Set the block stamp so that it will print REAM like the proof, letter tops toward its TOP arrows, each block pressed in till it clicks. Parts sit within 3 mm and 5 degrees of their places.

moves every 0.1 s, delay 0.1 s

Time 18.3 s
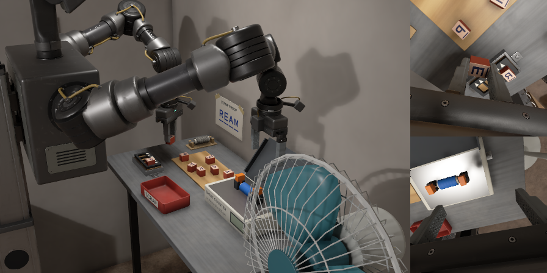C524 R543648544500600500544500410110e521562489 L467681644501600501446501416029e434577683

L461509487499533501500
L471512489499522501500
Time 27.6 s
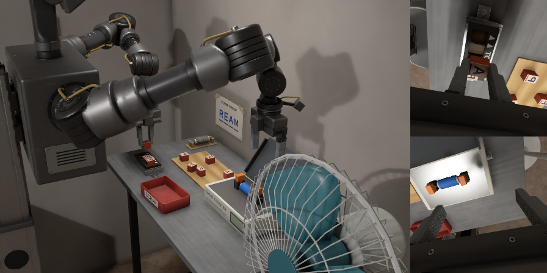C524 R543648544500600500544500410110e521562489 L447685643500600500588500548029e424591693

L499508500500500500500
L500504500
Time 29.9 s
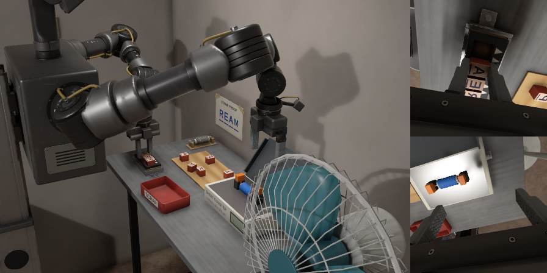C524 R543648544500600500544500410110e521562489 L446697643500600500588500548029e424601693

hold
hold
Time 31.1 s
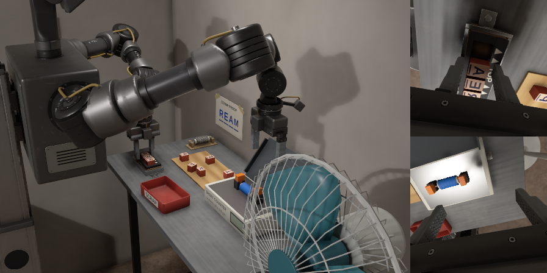C524 R543648544500600500544500410110e521562489 L446697643500600500588500548044e425600693

L503474499499500500503
L515464495500496500500
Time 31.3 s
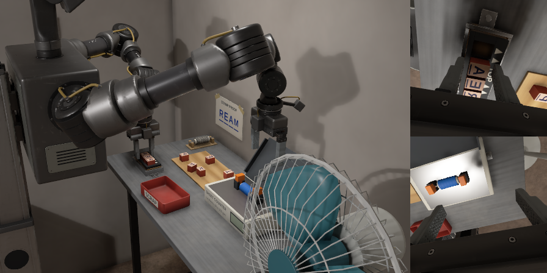C524 R543648544500600500544500410110e521562489 L446696643500600500588500548044e424599693

L528463491500491501500
L544472486500488501500
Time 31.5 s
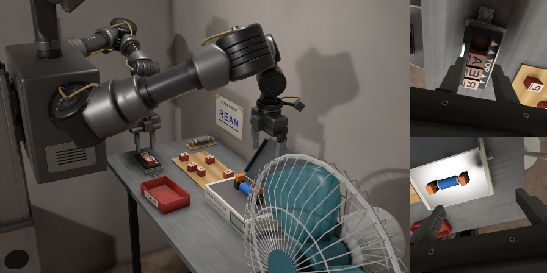C524 R543648545500600500544500410110e521562489 L448688643501600500587500550046e425594692

L553485483500487501500e533486475
L557496482500487500500e537494470
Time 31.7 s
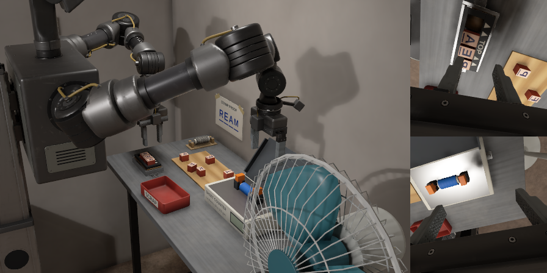C524 R543648544500600500544500410110e521562489 L459681639500600500581500559047e434587685

L557501482500487500500e536501469
L554509482500487500500e534507469
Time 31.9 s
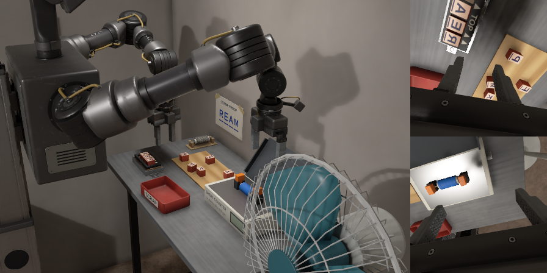C524 R543648544500600500544500410110e521562489 L469680636499600500577501564047e438587682

L549515483500488500500
L534520489500492499500
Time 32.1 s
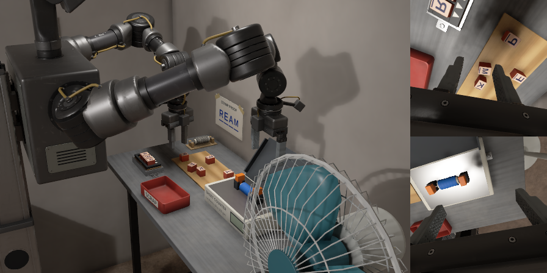C524 R543648544500600500544500410110e521562489 L480682633499600499570501571047e445588675

L518521494
L505517499500499499500
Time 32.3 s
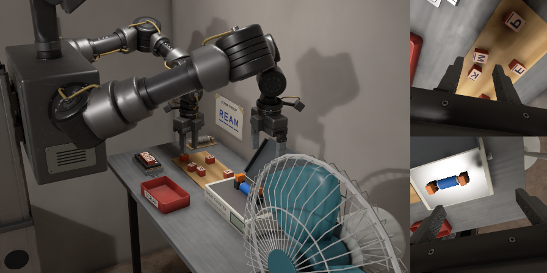C524 R543648544500600500544500410110e521562489 L488685630499600499565501576047e450591670

L500510501
hold
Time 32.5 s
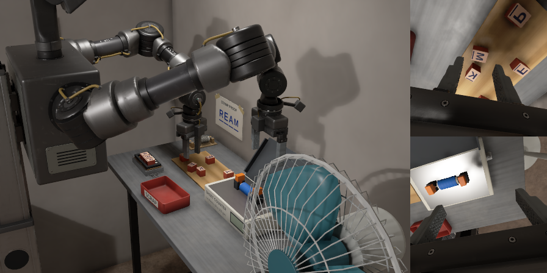C524 R543648544500600500544500410110e521562489 L490689629499600499565501576047e451594669

L500501500
hold
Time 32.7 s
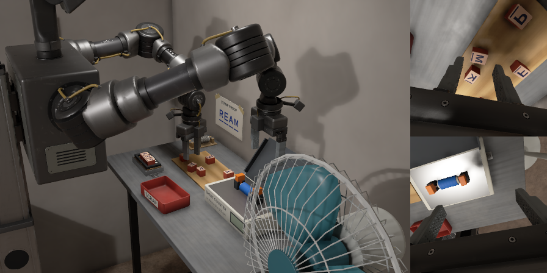C524 R543648545500600500544500410110e521562489 L489690630500600499565501576047e451595669

hold
L500506500
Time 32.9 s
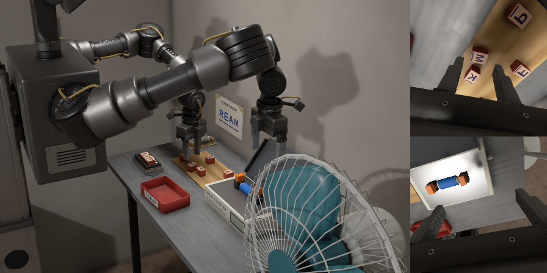C524 R543648544500600500544500410110e521562489 L490690630500600499565501576047e451595669

L500512501
L500518501501501500500
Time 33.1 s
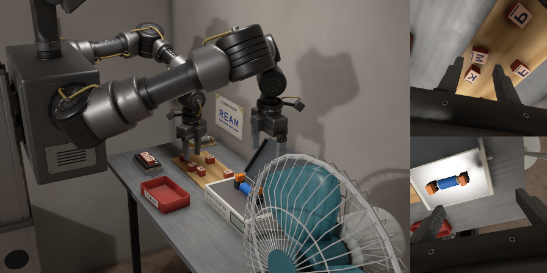C524 R543648544500600500544500410110e521562489 L490692630500600499565501576047e452597669

L500519501
L499518500
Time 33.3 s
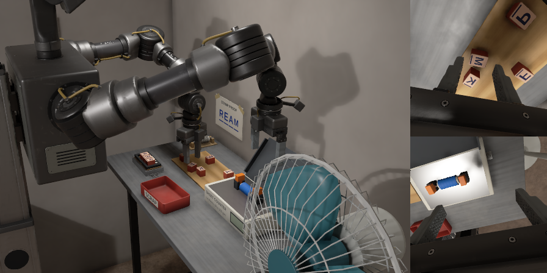C524 R543648544500600500544500410110e521562489 L490695630500600500565500576047e452598668

L499515500
L499509500
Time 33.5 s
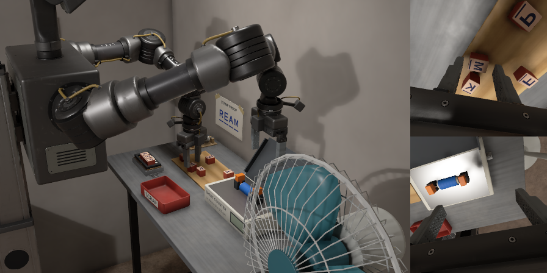C524 R543648544500600500544500410110e521562489 L490699630500600500565500576047e452601668

hold
hold
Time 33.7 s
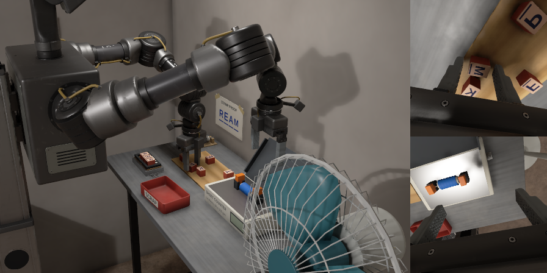C524 R543648544500600500544500410110e521562489 L490701630500600500565500576047e453602668

L500500500500500500460
L500500500500500500460
L500500500500500500460
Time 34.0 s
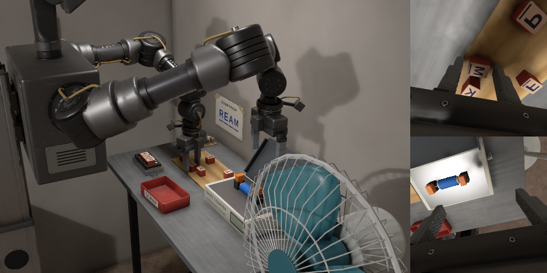C524 R543648544500600500544500410110e521562489 L490701630500600500565500576047e453602668

L500499500500500500460
hold
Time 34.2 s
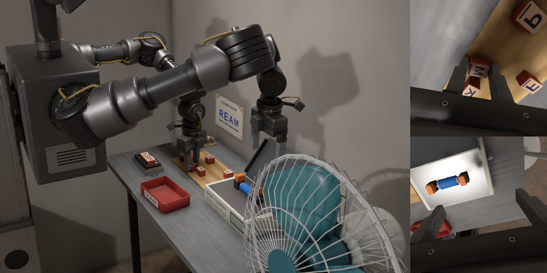C524 R543648544500600500544500410110e521562489 L490701630500600500565500576030e453602668

hold
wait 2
L500486500
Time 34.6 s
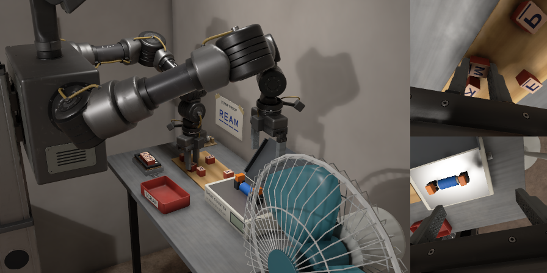C524 R543648544500600500544500410110e521562489 L490701630500600500565500576029e453602668

L498470501
L487457505500504499500e488466513
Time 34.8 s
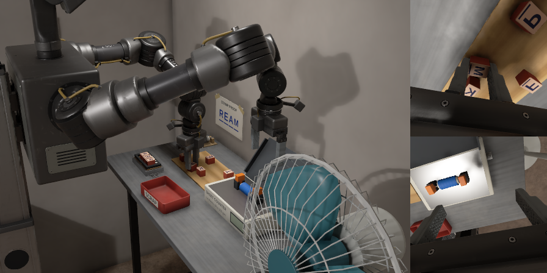C524 R543648544500600500544500410110e521562489 L490699630500600500565500576029e452601668

L472455511500508500500e479463521
L457466517500511500500e469472530
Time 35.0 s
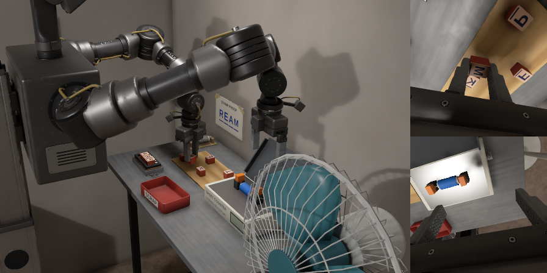C524 R544648544500600500544500410110e521562489 L488690631500600500567499574029e450595671

L445481523500513501500e462484535
L439494526500513501500e458493536
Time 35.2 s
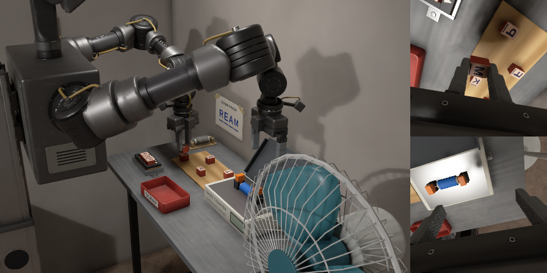C524 R543648544500600500544500410110e521562489 L480682634501600501572499569029e444588676

L439499526499513501500e455498534
L441504523499513501500
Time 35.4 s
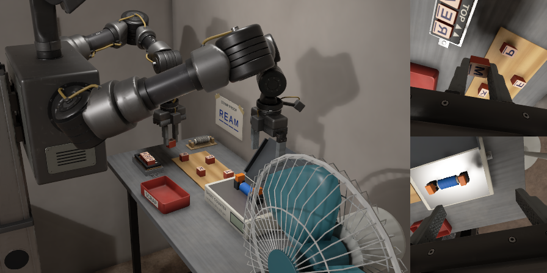C524 R543648544500600500544500410110e521562489 L467680639501600501578499562029e435586684

L447508521500512501500
L460512516500508500500
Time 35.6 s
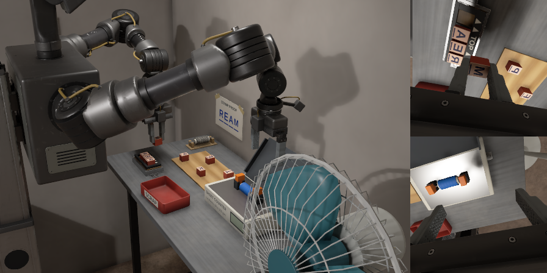C524 R543648545500600500544500410110e521562489 L455681644501600500584500554029e426587691

L475515510500504500500
L488514505
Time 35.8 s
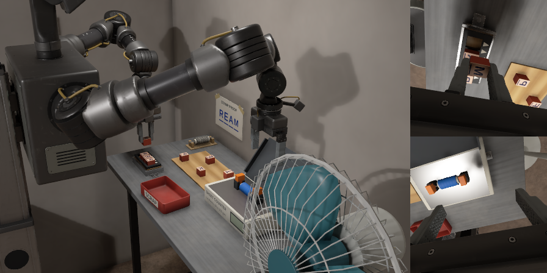C524 R543648544500600500544500410110e521562489 L446683648501600500587499549029e418589695

L495512502
L499508500
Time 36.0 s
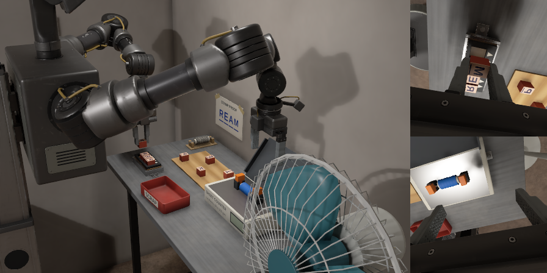C524 R543648545500600500544500410110e521562489 L443687649501600500588499548029e416592697

L500505500
hold
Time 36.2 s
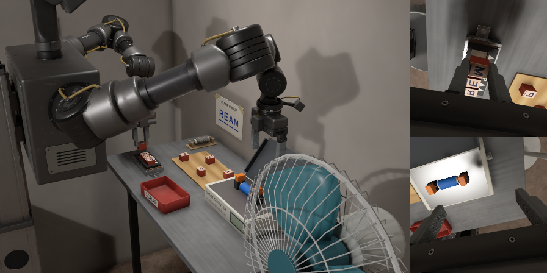C524 R543648544500600500544500410110e521562489 L443689649501600500588500548029e416594697

L500501500
hold
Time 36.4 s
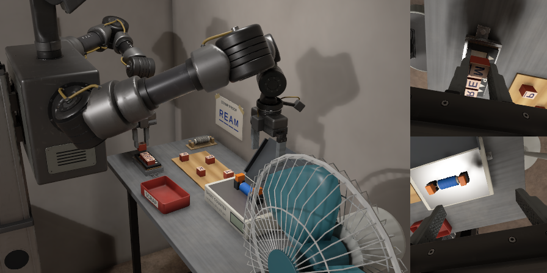C524 R543648544500600500544500410110e521562489 L443689649501600500588500548029e416594697

hold
L500504500
